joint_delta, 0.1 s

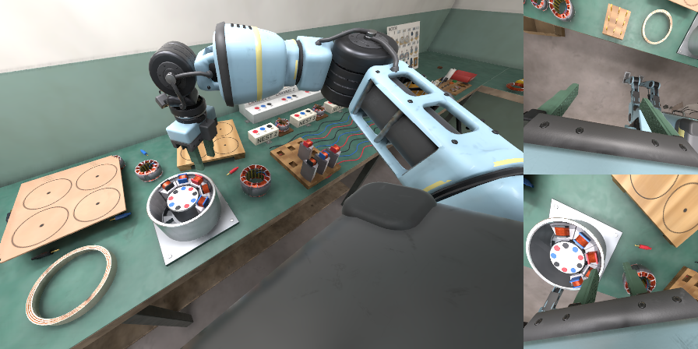R joints 133 27 -96 89 -79 89 25, 551 -124 150, 1 1 -100, 58 -81 0, 44. L joints 53 127 14 104 138 -114 21, 279 432 433, 0 0 -100, 0 -100 0, 110. Torso joints 361. Base. Head -36 48. Camera 194 -47 460, 54 -39 -74, -59 -81 0

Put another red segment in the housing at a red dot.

R500593507560490514374500 L500501501498501499499500 B500500500
